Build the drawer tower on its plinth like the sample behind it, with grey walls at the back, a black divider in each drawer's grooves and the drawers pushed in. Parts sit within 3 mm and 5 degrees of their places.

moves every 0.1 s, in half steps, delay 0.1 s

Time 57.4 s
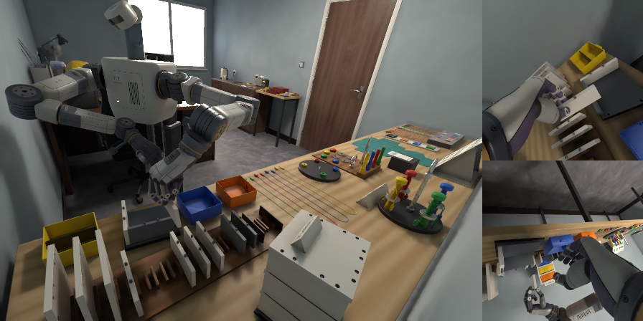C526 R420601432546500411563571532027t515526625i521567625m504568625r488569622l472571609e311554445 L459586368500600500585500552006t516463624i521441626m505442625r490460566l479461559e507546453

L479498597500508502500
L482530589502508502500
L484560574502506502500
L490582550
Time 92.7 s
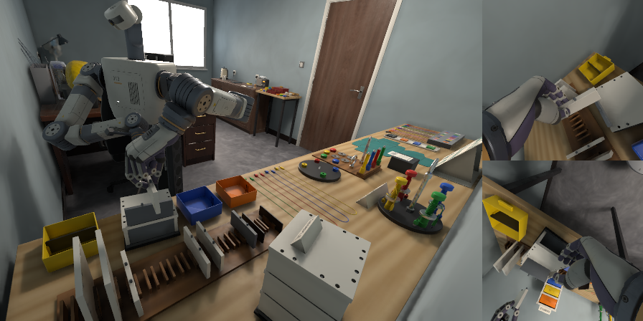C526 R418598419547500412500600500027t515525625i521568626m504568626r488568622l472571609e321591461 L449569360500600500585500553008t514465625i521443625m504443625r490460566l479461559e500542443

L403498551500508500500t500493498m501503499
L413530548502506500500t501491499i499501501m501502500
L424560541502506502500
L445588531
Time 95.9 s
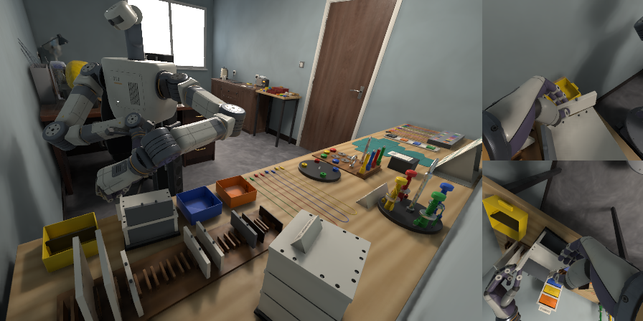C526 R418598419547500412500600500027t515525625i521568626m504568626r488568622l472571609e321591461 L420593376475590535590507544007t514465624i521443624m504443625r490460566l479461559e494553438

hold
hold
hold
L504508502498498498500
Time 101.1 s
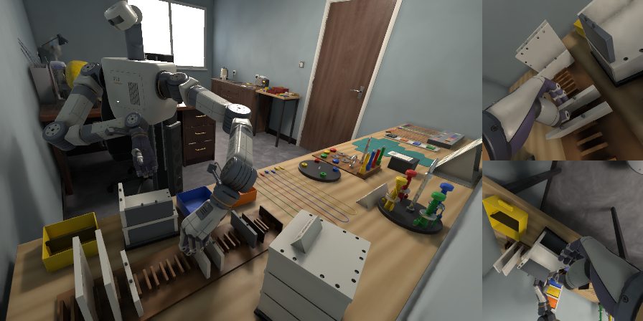C526 R418598419547500412500600500027t515525625i521568626m504568626r488568622l472571609e321591461 L480615353500600500581500559016t515469624i523438625m506438625r490460566l479461559e500554445

L500500500
Lt501495500i498506500m498505500
hold
Li498505500
Lt500497500
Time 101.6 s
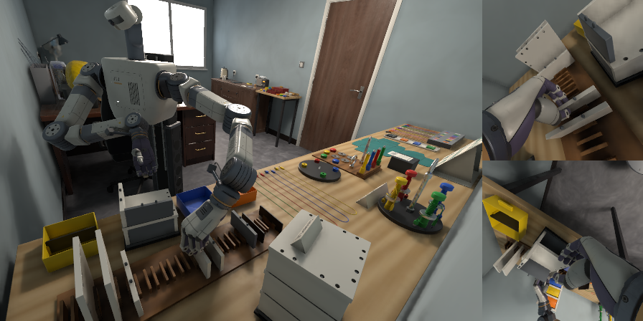C526 R418598419547500412500600500027t515525625i521568626m504568626r488568622l472571609e321591461 L480615353500600500581500559009t515465624i522442625m504442625r490460566l479461559e500554445

Lt500496500i499502500m500501500
Lt500494499m500502499
Lt500493499i499503500m500503499
Lt500492498i500504499m501504499
Li500505499m501505499
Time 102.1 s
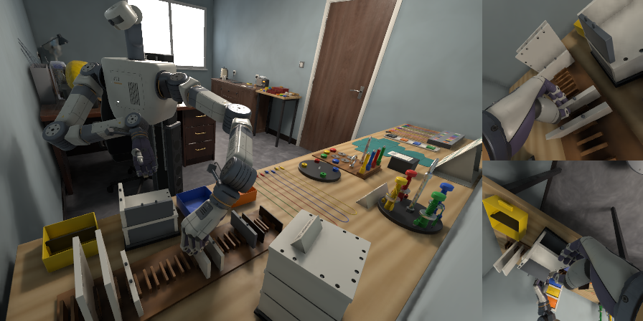C526 R418598419547500412500600500027t515525625i521568626m504568626r488568622l472571609e321591461 L480615353500600500581500559007t515464625i520442626m504442626r490460566l479461559e500554444

Lt500492497i501505498m501506498
hold
hold
L500476500
L498448502
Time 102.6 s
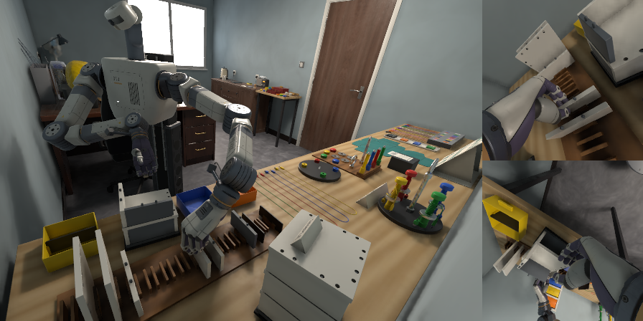C526 R418598419547500412500600500027t515525625i521568626m504568626r488568622l472571609e321591461 L480615353500600500581500559006t515464625i522443626m505443626r490460566l479461559e500554444

L493424511
L485418524500502500500
L469420546500506502500
L457432565500508500500
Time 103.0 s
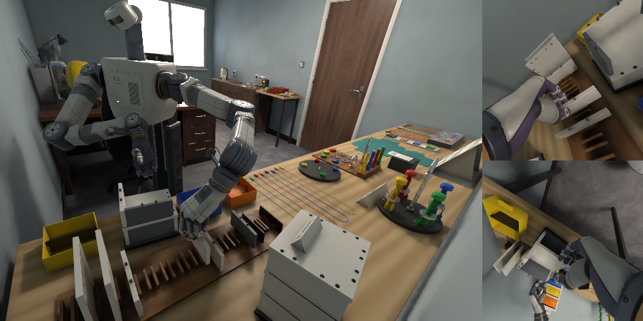C526 R418598419547500412500600500027t515525625i521568626m504568626r488568622l472571609e321591461 L478602356500600500581500558006t515464625i522443626m505443626r490460566l479461559e503549448

L448448576500508500500
L445458581500510502500
L441468585500510502500
L440478588500510500500
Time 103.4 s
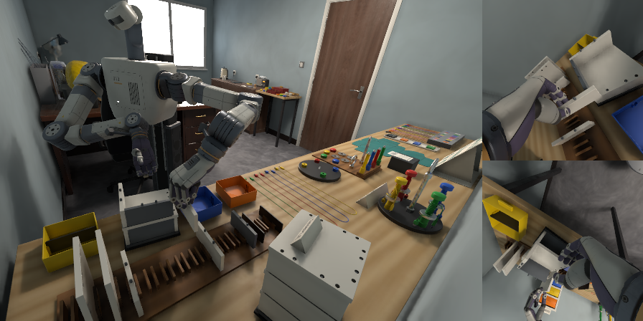C526 R418598419547500412500600500027t515525625i521568626m504568626r488568622l472571609e321591461 L469590370500600500585500553006t515464625i522443626m505443626r490460566l479461559e511543459

L440488590502508500500
L443498585502508502500
L459518561
L476534535
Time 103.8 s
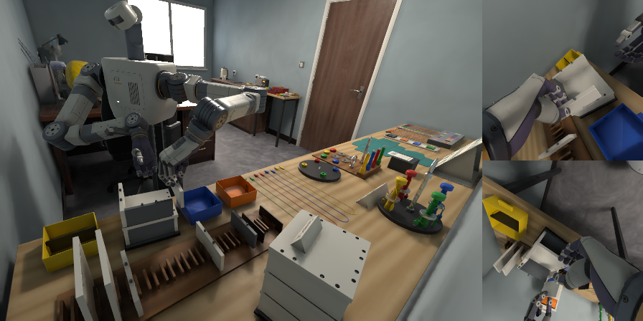C526 R418598419547500412500600500027t515525625i521568626m504568626r488568622l472571609e321591461 L456587388501600500588500548006t515464625i522443626m505443626r490460566l479461559e516538470

L491528513
L498512502
hold
hold
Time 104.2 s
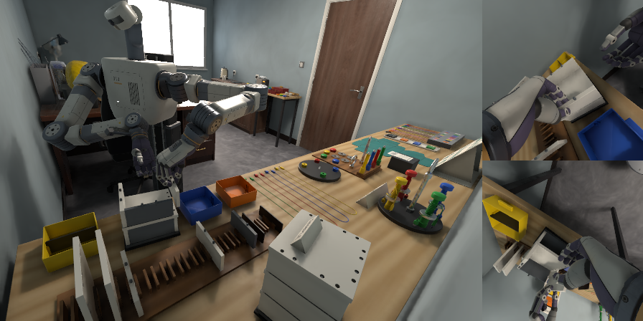C526 R418598419547500412500600500027t515525625i521568626m504568626r488568622l472571609e321591461 L453592393500600500588500547006t515464625i522443626m505443626r490460566l479461559e516537473

hold
hold
hold
L496506496500500498500
L489514493
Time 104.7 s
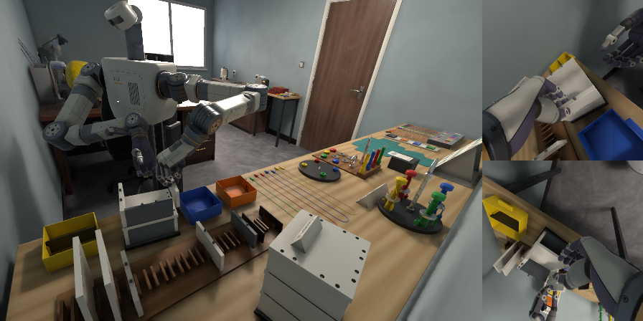C526 R418598419547500412500600500027t515525625i521568626m504568626r488568622l472571609e321591461 L453592393500600500588500547006t515464625i522443626m505443626r490460566l479461559e516537472

L487518493500500496500
L491516493
L496514496
L498512498
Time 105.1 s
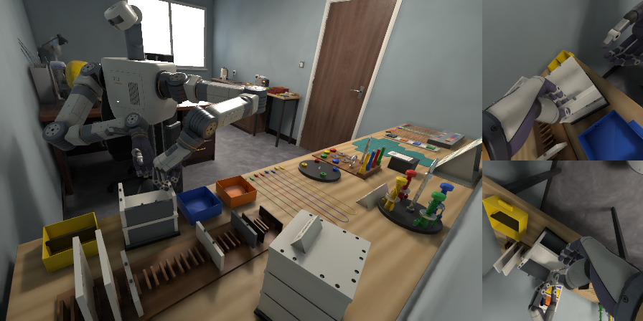C526 R418598419547500412500600500027t515525625i521568626m504568626r488568622l472571609e321591461 L451595392502600500588498547006t515464625i522443626m505443626r490460566l479461559e515539470

L500514500
L500514500
L500510500
hold
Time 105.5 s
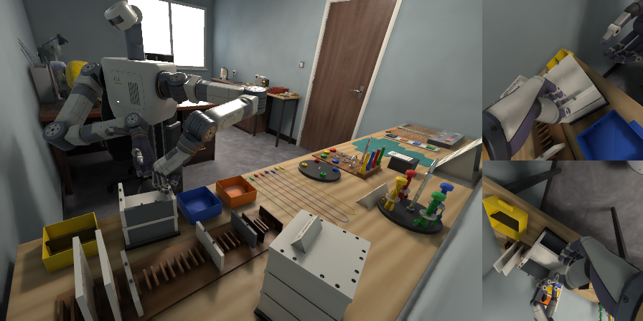C526 R418598419547500412500600500027t515525625i521568626m504568626r488568622l472571609e321591461 L451598392502600500588498547006t515464625i522443626m505443626r490460566l479461559e515539469

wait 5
Lt499499500i499500500m499500500
Lt501500500i500501500m500501500
Lt500502500i500498500m500498500
L500496500t500504500i500496500m500496500
L500478500t500504500i500494500m500494500
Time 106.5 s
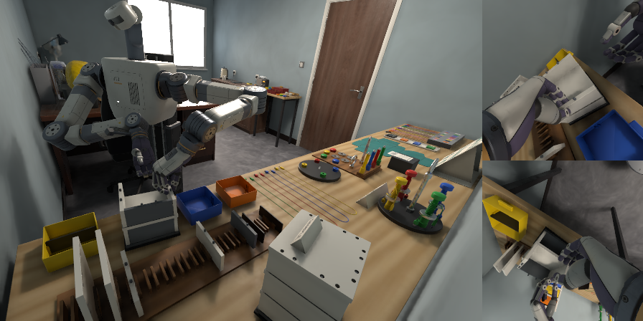C526 R418598419547500412500600500027t515525625i521568626m504568626r488568622l472571609e321591461 L451598392502600500588498547008t515466625i522443626m505443626r490460566l479461559e515539469

L500454496i501496500m501496500
L495440474498500498500i502498500
L490440449496498496500t500500499m501500499
L485452419494494497500e475518437
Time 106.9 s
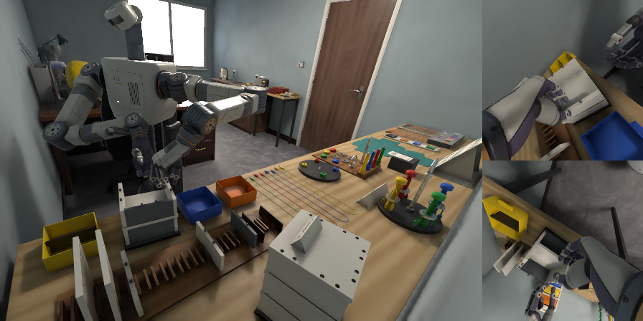C526 R418598419547500412500600500027t515525625i521568626m504568626r488568622l472571609e321591461 L451590390503600499588498547017t515470625i522437626m505437626r490460566l479461559e515539468

L481466402492492497500e463518424
L480476394491494495500m501500500
L480482394491494495500
L477486392489492495500
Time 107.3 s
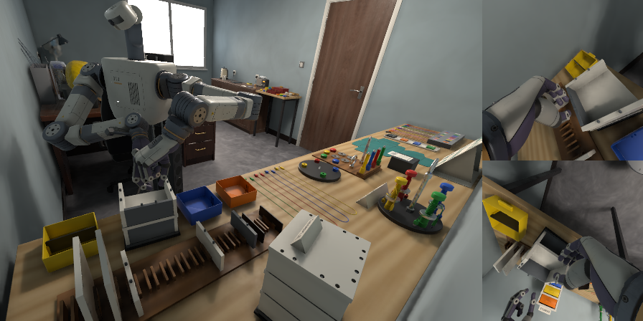C526 R418598419547500412500600500027t515525625i521568626m504568626r488568622l472571609e321591461 L447582371505600494586498551017t515469624i523437626m506438625r490460566l479461559e507544453

L477492392489492495500
L479498392489492495500
L479502390489492495500
L479512392489494495500e422496433
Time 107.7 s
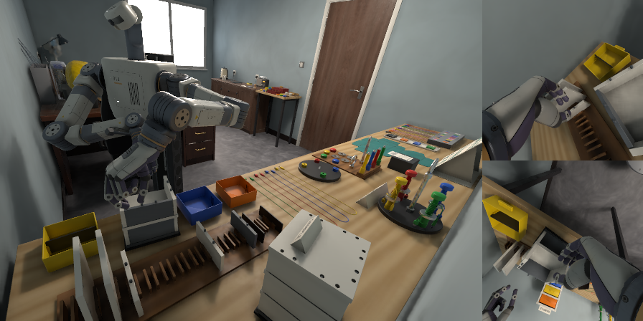C526 R418598419547500412500600500027t515525625i521568626m504568626r488568622l472571609e321591461 L443580348509599489583499556017t515469624i523437626m507438625r490460566l479461559e494547437

L480522398491496495500e416494437
L487536425494496497500e432506453
L493546457
L500534482
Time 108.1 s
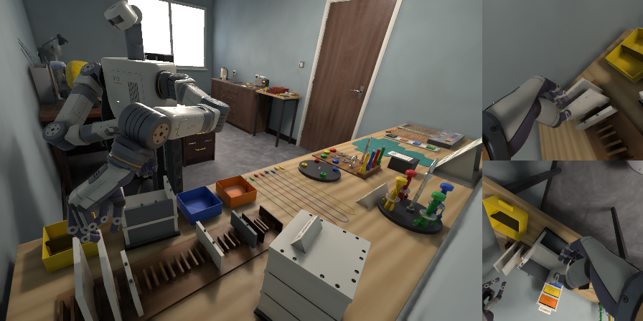C526 R418598419547500412500600500027t515525625i521568626m504568626r488568622l472571609e321591461 L439584328512598484581500559017t515469624i523437626m507438625r490460566l479461559e478546425

L501514494
hold
hold
hold
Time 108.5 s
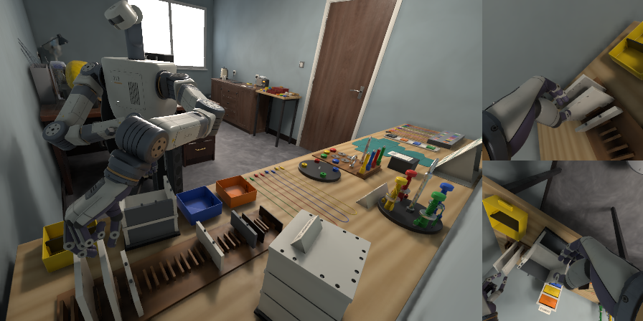C526 R418598419547500412500600500027t515525625i521568626m504568626r488568622l472571609e321591461 L439588326512598483581500559017t515469624i523437626m507438625r490460566l479461559e475548423

hold
hold
L500512500
L498524498500500498500
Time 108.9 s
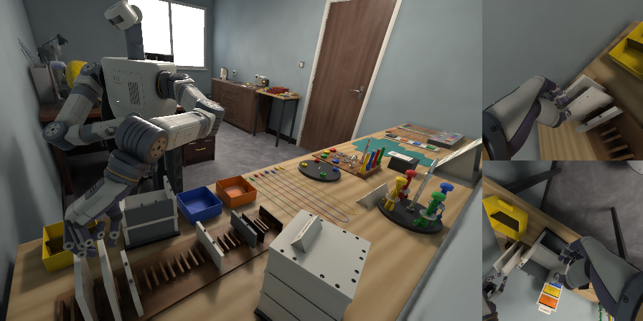C526 R418598419547500412500600500027t515525625i521568626m504568626r488568622l472571609e321591461 L439588326512598483581500559017t515469624i523437626m507438625r490460566l479461559e475548424

L498532498
L500530498
L502518500
L500508500
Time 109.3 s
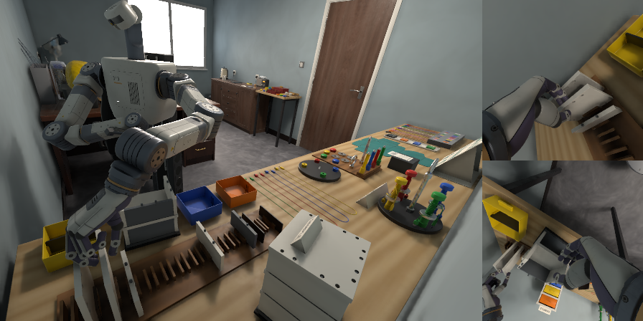C526 R418598419547500412500600500027t515525625i521568626m504568626r488568622l472571609e321591461 L439594325513598483581500559017t515469624i523437626m507438625r490460566l479461559e475551424

hold
hold
Lt500493500i498506499m497507500
Li498506500
Li498506500
